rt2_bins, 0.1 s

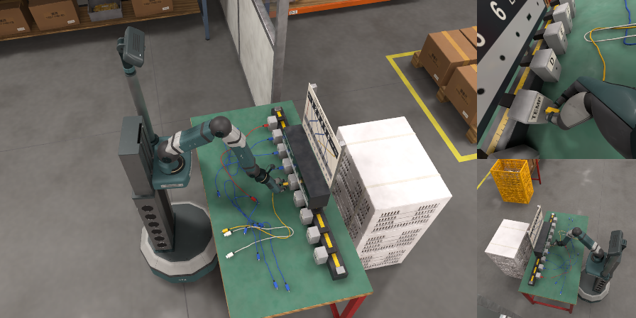R 654 -62 38, 71 49 -50, 19 -83 -53, 1, tips 17 35 124, 16 57 126, 6 45 63. Base. Camera 353 -1260 1874, 3 60 -80, 100 -7 -2

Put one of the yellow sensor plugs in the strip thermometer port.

0 130 129 128 128 128 130 255 128 128 128 128 128 128 128 128 128 128 128 128
